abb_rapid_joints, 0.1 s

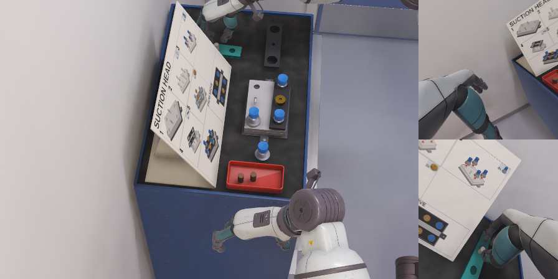R joints -2 113 42 85 98 -54 15, 817 -584 1030, 3 -1 -100, 100 -4 3, 19, tips 21 38 153, 34 78 155, 9 78 154. L joints 146 46 -74 116 80 -97 67, 682 124 1140, 0 0 -100, -100 0 0, 119, tips 22 14 152, 30 -130 154, 6 -130 154. Torso joints 268. Base. Camera 709 729 2489, 6 -54 -84, -100 -8 -2
T_ROB_R: MoveAbsJ [-2.2,113.0,41.9,84.8,97.7,-54.4,15.3], vmax, fine, tool0;
T_ROB_R: g_MoveTo 19.5;
T_ROB_R: Set_thumb [21.4,38.2,153.1];
T_ROB_R: Set_index [34.1,78.0,154.8];
T_ROB_R: Set_middle [9.1,78.2,154.5];
T_ROB_L: MoveAbsJ [145.6,46.5,-74.4,115.8,79.8,-97.4,67.0], vmax, fine, tool0;
T_ROB_L: g_MoveTo 119.0;
T_ROB_L: Set_thumb [21.5,13.6,151.9];
T_ROB_L: Set_index [29.9,-129.6,153.6];
T_ROB_L: Set_middle [5.8,-130.1,154.5];
Set_torso [268.4];
Set_base [0.0,0.0,0.0];

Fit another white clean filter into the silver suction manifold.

T_ROB_R: MoveAbsJ [-2.6,112.8,41.6,85.1,97.4,-53.9,15.6], vmax, fine, tool0;
T_ROB_R: g_MoveTo 19.7;
T_ROB_R: Set_thumb [21.5,38.0,153.1];
T_ROB_R: Set_middle [9.4,78.1,154.5];
Set_base [0.1,0.2,0.0];
